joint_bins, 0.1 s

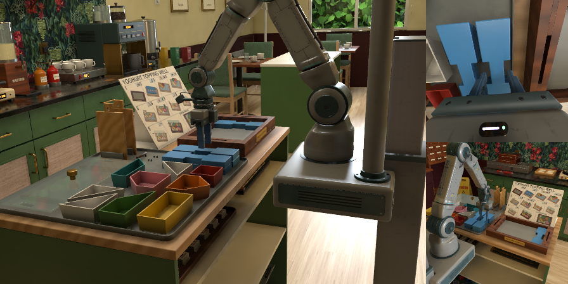R joints 0 23 -1 123 1 34 -3, 468 -9 72, 0 1 -100, 2 -100 -1, 47. Torso joints 537. Base. Camera -136 1302 493, 38 -88 -28, -92 -39 -4

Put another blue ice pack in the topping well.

128 130 128 129 128 125 128 108 128 128 128 128
